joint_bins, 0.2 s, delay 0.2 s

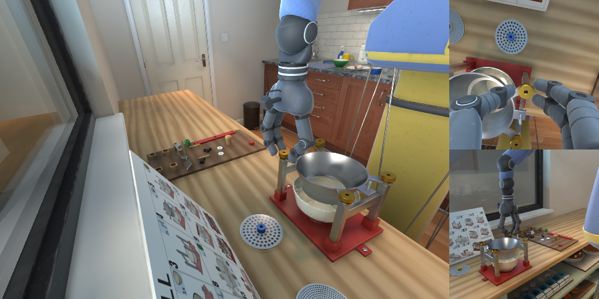R joints 106 21 -127 114 -57 2 -90, 660 -63 176, 0 -1 -100, -3 -100 1, 29, tips 0 -27 176, 15 25 178, -15 25 178. Torso joints 917. Base. Camera 1030 261 455, -44 -75 -49, -84 54 -6

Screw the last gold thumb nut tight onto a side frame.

134 124 120 129 137 130 55 49 128 128 128 128 128 128 128 128 128 128 128 128 128
